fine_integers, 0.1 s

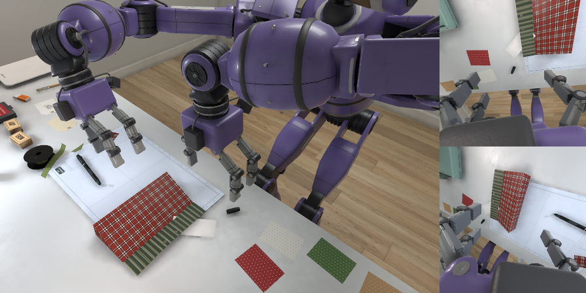R 662 -211 158, -1 43 -90, 3 -90 -43, 128. L 550 -6 155, -1 12 -99, 3 -99 -12, 127. Camera 882 270 632, -57 -47 -67, -66 75 4
66198,-21094,15785,-26993,-410,30,12800,55027,-553,15511,-30239,-530,55,12738

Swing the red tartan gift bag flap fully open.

done
